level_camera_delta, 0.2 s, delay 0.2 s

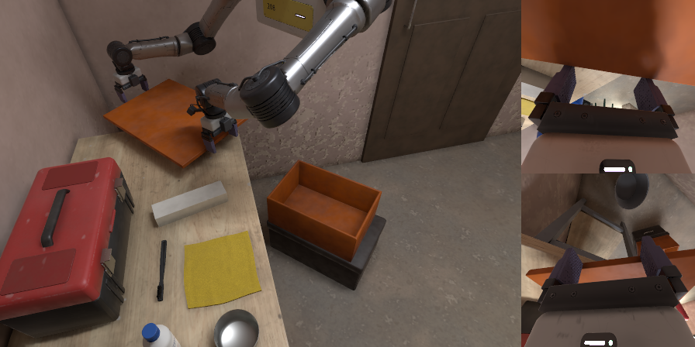R -558 666 1157, -4 100 5, 64 -1 77, 94. L -172 672 837, 5 100 -4, 64 0 77, 94. Base. Camera 1629, -5 71 71, 100 6 0

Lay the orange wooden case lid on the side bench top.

R477514435496501497501 L452507453503500504500 B500500500
